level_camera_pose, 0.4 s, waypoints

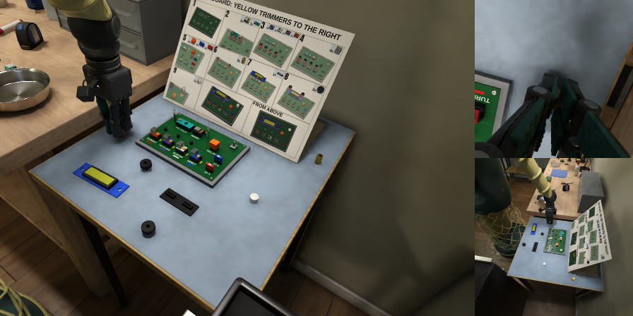R -238 459 559, 0 100 -1, -84 1 55, 7. Base. Camera 494, 6 70 72, 100 -9 0
R440615390500600499416501555007 B500500500

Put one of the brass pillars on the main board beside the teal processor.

R450601394500600499416501555000
